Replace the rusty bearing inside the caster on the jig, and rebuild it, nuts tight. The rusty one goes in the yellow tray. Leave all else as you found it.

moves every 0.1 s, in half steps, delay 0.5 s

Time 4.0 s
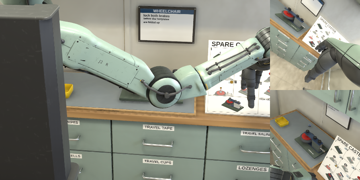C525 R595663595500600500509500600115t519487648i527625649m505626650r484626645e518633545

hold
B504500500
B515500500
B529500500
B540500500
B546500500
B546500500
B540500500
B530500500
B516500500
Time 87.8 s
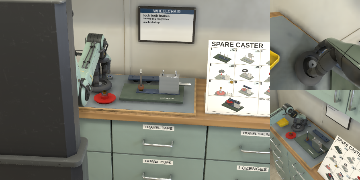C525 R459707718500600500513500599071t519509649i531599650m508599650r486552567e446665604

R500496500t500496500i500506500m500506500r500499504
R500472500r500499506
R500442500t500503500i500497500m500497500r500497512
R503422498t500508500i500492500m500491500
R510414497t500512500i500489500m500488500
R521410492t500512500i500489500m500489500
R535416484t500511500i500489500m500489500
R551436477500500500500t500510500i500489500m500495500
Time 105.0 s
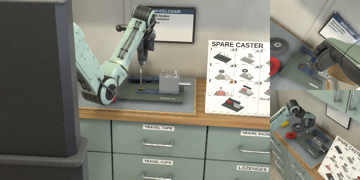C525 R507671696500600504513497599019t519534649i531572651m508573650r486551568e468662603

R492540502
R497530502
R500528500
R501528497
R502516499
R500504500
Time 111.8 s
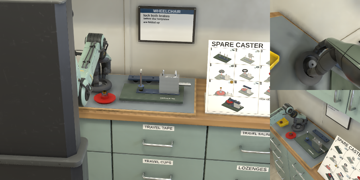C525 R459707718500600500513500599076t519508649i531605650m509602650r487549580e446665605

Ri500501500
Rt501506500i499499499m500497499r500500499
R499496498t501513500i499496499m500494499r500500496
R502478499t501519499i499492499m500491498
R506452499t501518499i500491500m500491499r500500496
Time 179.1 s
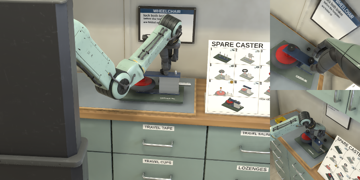C525 R530682693500600501513499599039t516525649i531582650m508583650r486548580e479657602

hold
hold
hold
R501500502500466500500
R500500500500434500500t501506499i500497499m500497499r500500499
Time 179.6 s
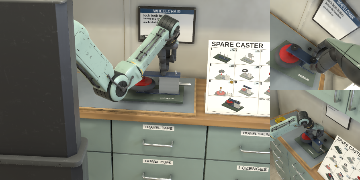C525 R530682693500600500513500599034t519529648i531582650m508583650r486548580e478658602

R500498500500424500500t500502500i500499500m500498500r500500501
R502500499500420500500t500507499i500497499m500497499r500500499
R500498500501424502500t500498501i500501501m500501501r500500501
R500498500499432503500t500498500m500501500
R500498500500438500500
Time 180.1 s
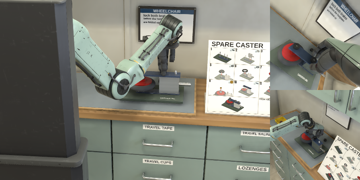C525 R529682693500600500495500600034t519529649i531582650m508583650r486548580e480656603

R500498500500448500500t500499500
R500498500500456500500
R500498500500460500500
R500500500498462501500
R500498500500474500500
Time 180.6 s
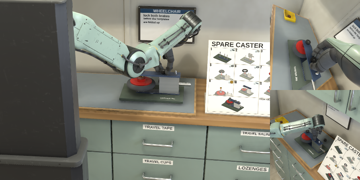C525 R530682693500600500428500569031t520531648i531582650m508582649r486548580e496637615

hold
hold
Ri500497499
Rt500504500i500494499m500496500
hold
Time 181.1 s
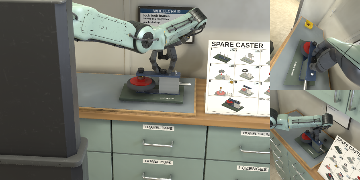C525 R530682693500600500408500539032t520531648i531582650m508582649r486548580e501620623

Rt500504500i500496500m500496500
Rt500504500i500496500m500496500
Ri500501500m500496500
Rt500499500i500502500m500496500
Rt500503499i500498499m500499499
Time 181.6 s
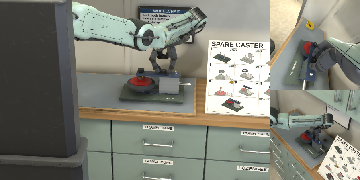C525 R530682693500600501408500538025t520534648i531577650m508579649r486548580e501620623

Rt501517495i499490498m499493497r500500497
Rt502524492i498487496m499490495r500500496
Rt502518495i498491498m499493497
R498500501500514500500t502521494i498490497m500492497r500500496
R498500501500532500500t503524492i498488496m500490496
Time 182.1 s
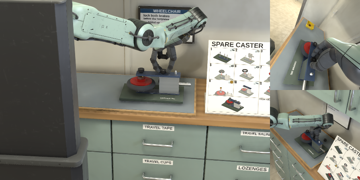C525 R530682693500600501408500538022t520535649i531577650m508575650r486548580e501620623

R498500501500538500500t503526491i498487496m500489496r500500497
R498500501500540500500t505529489i498485495m499487495r500501497
R498500501500542500500t506533486i497484494m499486493r500501497
R498500501500548500500t506535485i497484494m499485493r500501497
R501500502500560500500r500501497
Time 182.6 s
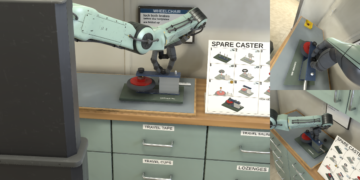C525 R530682693500600500413500549017t519538648i531574650m508574649r487548574e500626620

R499500503500566500500t507534486i497484494r500501497
R499500503502570499500
R501500502502576499500t509534486r500502498
R502500503499578498500
R502500503499578498500
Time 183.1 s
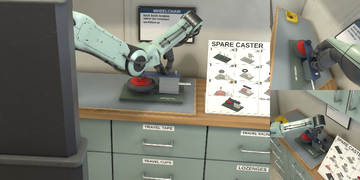C525 R529682693500600500438500579016t517539648i531573649m508574649r486550570e494639613

R504500502499578498500t514534486m499484493
R504500502499578498500
R503500501501576497500t518534486m499482492
R499500503501574497500i496484494m500486494
R499498503499574498500t520534486
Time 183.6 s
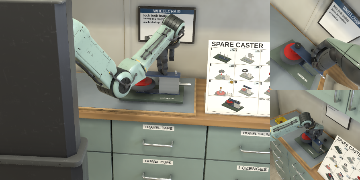C525 R529682693499600500503500600015t512539647i532572649m508575649r486552567e482655604

R501498502497576499500t522534486
R501500502497578499500
R503498501499566498500t516521494i497490497m499491496
R503500498498534497500t500504499i500499500m499496499
R503500498497510499500t498500499i500501500m500498499
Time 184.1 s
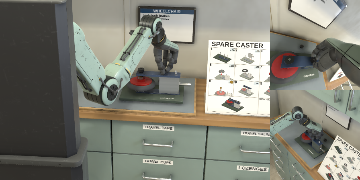C525 R529682693499600501568500573013t509540647i532572649m508572649r486552567e470661602

Ri500501500
Rt500500499i500502499m500500499
Ri500502500
Rt500498500i500505500m500504500
Rt505493501i500507500m500508500r500498505
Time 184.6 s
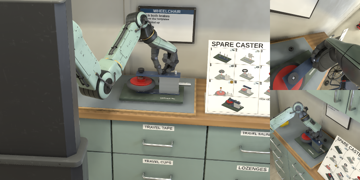C525 R529682693500600501595499532016t509539647i532572649m508575650r486552567e466659608

Rt509492502i499505501m500507501r500496508
Rt509496502i499503501m499503501r500497509
R500500500500488500500i499501501r500499507
R500500500500458500500t503501500r500500505
R499500498500434500500t502501500m500499500
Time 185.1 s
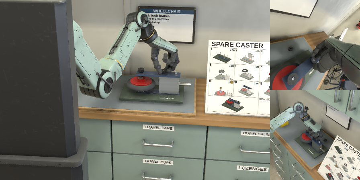C525 R530682693500600500595500531024t509535647i532577649m509579649r486552568e466659609

R501498497500426500500
R502500499500426500500
R502500499501426502500
R500498500503426501500
R500498500503424501500
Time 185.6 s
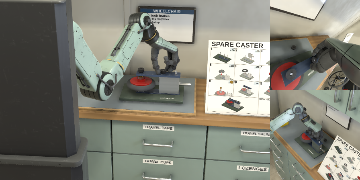C525 R529682693500600500582500557031t519531648i531581650m508582650r487548579e467661605

R502500499501424502500
R503498501501424502500
R503498501501422502500
R500500500499422503500t500503500i500496500m500497500
R500498500499426503500t500504500i500494500m500495500
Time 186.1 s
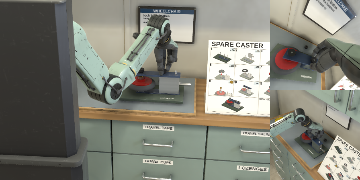C525 R529682693501600500524500597031t519531649i531581650m508581650r486548579e476659602

R500498500501430502500t500504500i500494500m500495500
R502498499501448502500t500499500i500494500m500495500
R500498500500478500500t500499500i500499500m500495500
R499498498500496500500m500495500
Rm500495500
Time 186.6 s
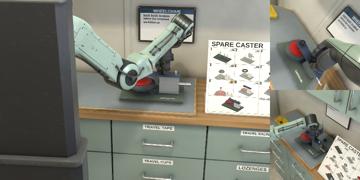C525 R529682693500600500459500591027t519533649i531579650m508580650r486549579e487649607

Rt501508498i499493498m500496498
Rt502522494i498486496m500490495r500500497
Rt504534487i497481493m499484491
Rt504535486i497481493m499483491r500500496
R500498500500520500500t504532488m499484492r500500497
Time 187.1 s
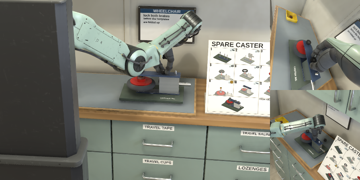C525 R529682693500600500434500575022t519533649i531575650m508573651r486548579e494639613

R500498500500550500500t503526491i497485495m499486494r500500497
R500498500500566500500t505530489i496484494m499485493r500500497
R502500499499572498500t508533487i495483493m499482491r500501497
R503500501499576498500t512535486i495483493m499480490r500501497
R503500501502578499500m498478490r500501497
R504500500502578499500t517535486m496477489r500501497
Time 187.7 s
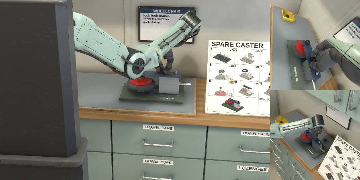C525 R529682693500600500443500582016t518537648i532572650m508572650r487549575e493641612

R506500499499576498500t520535486i497486495
R506500499499576498500
R509498499499576498500t520534486r500502499
R510498497497578499500
R511498496497574499500t523535486r500501499
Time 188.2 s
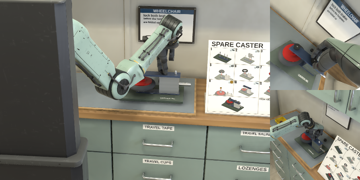C525 R528682693499600501509499600015t509537647i530568649m511575651r486550570e480656603

R510498494498546497500
R509498492498518497500t527535485m500476488
R509498492
Rt529536485
hold
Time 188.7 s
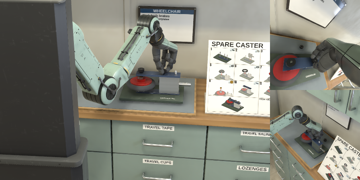C525 R528682694499600501571500570012t507539646i531565648m506575651r486552568e469661602

R509498492
hold
hold
Rt516519496i498495498m501487495
Rt499500500i500499500m500499500
Rt500499500i500501500m500501500
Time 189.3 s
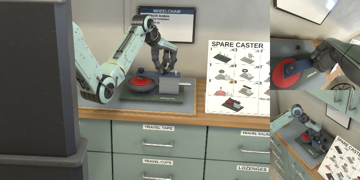C525 R528682694500600501579499561012t506538646i531565648m505575651r486552567e467661604

hold
Rt502499500i499502500m500500499
Rt502499500i499502500m500500499
Rt503495500i500507500m499504499r500500501
Rt509492501i501516501m501507499r500498505
Rt511493502i501521501m502508499r500499506
Rt509497502i499516501m503503500r500499506
R498500501498500501500t505500501i499504501m502499500r500499506
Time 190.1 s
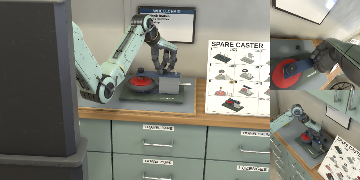C525 R528682694500600501580499560016t505536646i531565648m505578651r486552567e467661604

Ri499498501r500499505
R495488503t502504500i500499500r500498504
R498466501500498500500t501500500i500498500r500499503
R500460504500494500500
R503476512500490500500
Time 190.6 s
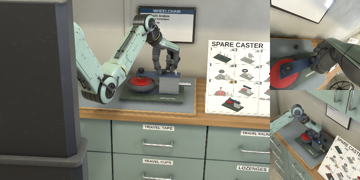C525 R530682693500600501581499559038t517529648i531587649m507585650r487550574e468661604

R502492522498486501500
R500500532498478501500
R500500539500472500500
R501498546502468499500
R501500548503466501500
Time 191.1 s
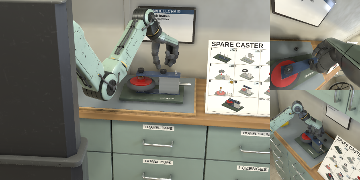C525 R529676694500600500579499562034t519530648i531583650m508583650r487548580e469659606

R502500550501464502500
R501500553502464499500
R501504553502464499500
R499524549503464501500
R500552547503466501500
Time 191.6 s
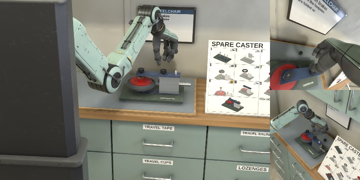C525 R529675705500600500561500579035t519529648i531583650m508583650r487548580e473654611

R500576539502472499500
R502586531502478499500
R500584523503484501500
R499572514503490501500
R500552507502494499500
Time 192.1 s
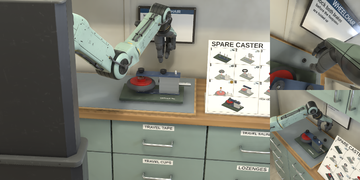C525 R530679719500600499530501595035t519529648i531583650m508583650r487548580e479645619

R501528502
hold
hold
hold
hold
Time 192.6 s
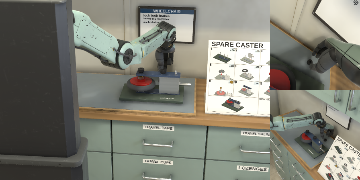C525 R530700726499600499513501599035t519529648i531583650m508583650r487548580e483638624

R500516500
R500530500
R500530500
R500520500
R500510500
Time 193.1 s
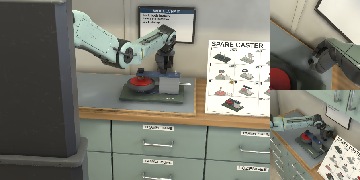C525 R530702726500600500513500599035t519529648i531583650m508583650r487548580e484637624

R500502500
hold
Ri500498500m500498500
Rt501504500i500495500m500495500
Ri500495500
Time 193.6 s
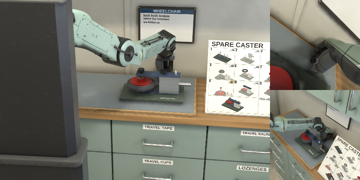C525 R530708726500600500513500599035t519529648i531583650m508583650r487548580e484636625

Ri500495500m500495500
Rt500503500i500495500m500495500
Rt500503500i500495500m500495500
Ri500494500m500495500
Rt500499501i500499500m500495500
Rt500503499i499498499m500499499
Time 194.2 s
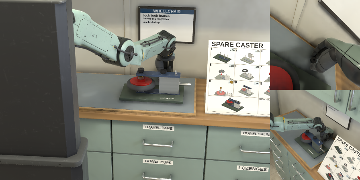C525 R530709726500600500513500599028t519532648i531579650m508579650r487548580e484636625

Rt501509498i499497498m500498498r500500497
R500498500t501510497r500500496
R500480500i500496499m500497499
R501456497i499495499m500496499r500500497
R502434492500494500500i499494499r500500497
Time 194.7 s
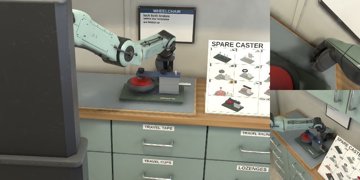C525 R530708726500600500513500599021t519533649i531573651m508573650r487548580e484636625

R506418487500490500500t500508498m500495498r500500497
R508412479500486500500t500510498i499494498r500501497
R511412471500480500500t501512498i499493498m500495498r500501497
R514414464499474503500r500501497
R518420459499470503500i499494498r500501497
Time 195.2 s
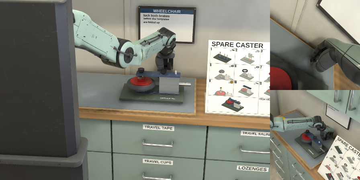C525 R530702726500600500512500599019t520536648i531574650m508573650r487549575e484638623

R519442454498466501500r500501497
R520466451498466501500
R521486453498466501500
R519496454498464501500r500501499
R518498452499464503500
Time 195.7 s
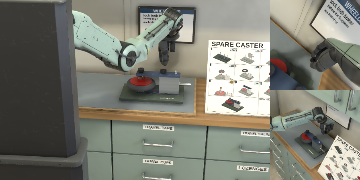C525 R533678718501600501494499600018t519536649i531573650m508573650r487550570e489637620

R520500451499466503500
R518500455498470501500
R516498460498472501500
R514500469498476501500
R509500476498484501500
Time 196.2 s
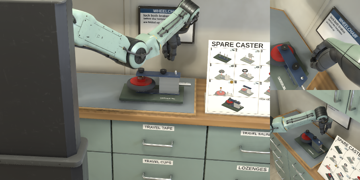C525 R538672706501600501465500594018t519536649i531573650m508573650r487551568e496634618

R504498484500490500500
R503500489500492500500
hold
hold
hold
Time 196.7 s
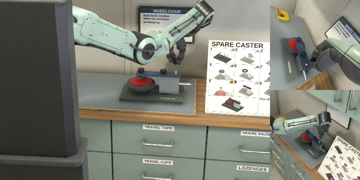C525 R543672694500600500439500579018t519536649i531573650m508573650r486552567e503628615

hold
hold
R497516499
R496530498
R496534498
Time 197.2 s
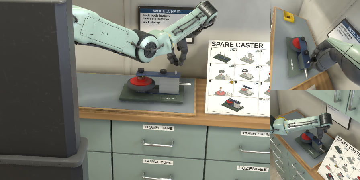C525 R543672692500600500435500576018t519536649i531573650m508573650r486552567e504627615

R497528499
R499524498
R500520500499504498500
R500512500500524500500
R500504500500544500500
R500502500500554500500t502512496
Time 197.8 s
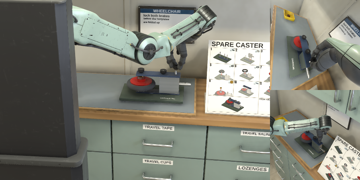C525 R543677692500600500436500576018t519536649i531573650m508573650r487552567e503629614

R500502500500558500500
R500502500500566500500
R500502500502574499500
R498500501502564499500
R498500501499534498500
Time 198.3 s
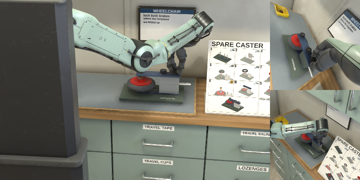C525 R543681691500600500450500586018t519536649i531573650m508573650r486552567e499636611

R499502503499510498500
hold
R500500500
hold
hold
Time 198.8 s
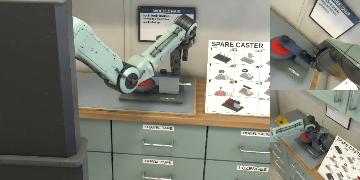C525 R543681691500600501509499600018t519536648i531573650m508573650r486552567e487652604

Rt502507498i499496499m500497499
Rt500501500i500499500m500499500
Rt500499500i500501500m500501500
hold
Rt500499500i500501500m500501500
Ri500501500m500502500
Rt500496500i500505500m500505500
Rt500494500i499510500m500510500r500498505
Ri499508500m500507500r500497507
Rt500498500i500504500r500497508
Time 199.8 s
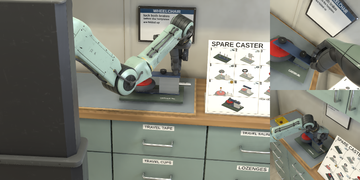C525 R543681692500600500513500599021t519534648i531574650m508574650r486552567e486653604

R493500509t500501500r500499507
R481500527r500500505
R478498541r500500504
R488498542t501503500r500500502
R506498538t501507500
R528498528t499509499
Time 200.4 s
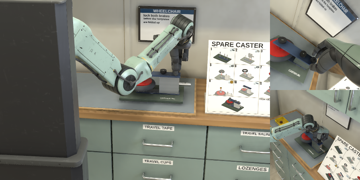C525 R543681692500600500513500599036t519528648i531583650m508583650r487548575e486652604

R542500512t497509499
R548500490t493505499
R538500473t492500500
R517502462t493495501
R495502464500500500500t496492501
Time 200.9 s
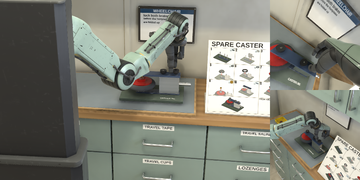C525 R539681700500600500513500599039t523524649i531583650m508583650r487548580e486649609

R473500474t499492501
R462502490t502492501
R458502508t506494502
R465502523t509499501
R481500534t511505501
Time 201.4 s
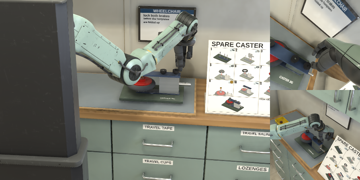C525 R548681697500600500513500599027t516536647i531583650m508583650r487548580e490648607

R502500538t508509500
R527500530t504512499
R540500513t500511498
R546498492t495508498
R539498475t492502499
